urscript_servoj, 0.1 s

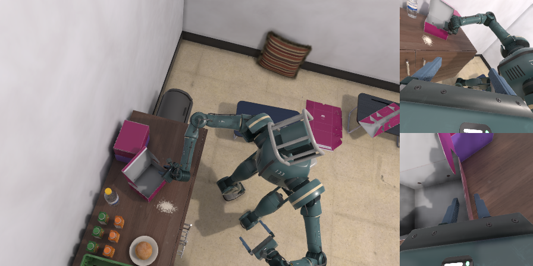R joints 96 35 -117 87 61 -89 -55, 561 -330 860, 24 -62 -74, -93 -36 0, 36. L joints 32 58 -4 109 -48 84 -28, 387 214 1092, 0 -95 -31, -94 -11 32, 110. Torso joints 336. Camera 847 225 2602, -31 -33 -89, -85 52 9
servoj([1.6802, 0.6189, -2.0490, 1.5103, 1.0575, -1.5555, -0.9585]) # right
rq_move(172) # right
servoj([0.5612, 1.0080, -0.0677, 1.9077, -0.8405, 1.4609, -0.4801]) # left
rq_move(0) # left
set_torso([0.336])

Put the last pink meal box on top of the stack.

servoj([1.6758, 0.6212, -2.0509, 1.5047, 1.0522, -1.5475, -0.9612]) # right
